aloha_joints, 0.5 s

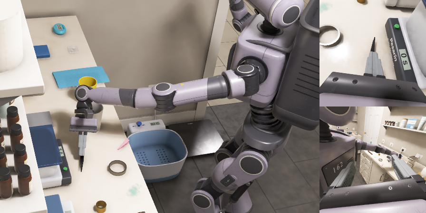R joints 49 33 -6 122 -53 76 -39, 298 -117 391, -19 98 -7, 92 20 34, 94. L joints 75 42 -87 32 -132 94 114, 475 629 29, -34 62 -71, 86 50 3, 0. Torso joints 376. Camera -231 1797 1374, 27 -73 -63, -89 -44 12
[1.312, 0.734, -1.525, 0.563, -2.297, 1.633, 1.996, 0.00, 0.863, 0.581, -0.107, 2.129, -0.932, 1.320, -0.672, 1.00, 0.376]

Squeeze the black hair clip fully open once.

[1.352, 0.810, -1.515, 0.713, -2.272, 1.707, 2.007, 0.40, 0.870, 0.582, -0.106, 2.127, -0.929, 1.320, -0.668, 1.00, 0.374]
